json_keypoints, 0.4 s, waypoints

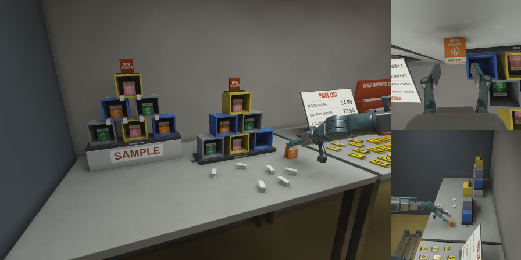R 718 222 79, 81 -9 -57, 11 99 0, 66. Base. Camera 75 904 400, 92 -27 -27, -30 -95 -4
{"arm": {"points": [620.2, 232.8, 148.0, 713.0, 179.1, 79.0, 722.8, 264.7, 79.2]}, "base": [0.0, 0.0, 0.000]}

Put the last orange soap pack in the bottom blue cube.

{"arm": {"points": [631.9, 231.4, 112.9, 724.7, 177.6, 43.9, 734.5, 263.3, 44.1]}, "base": [0.0, 0.2, 0.000]}
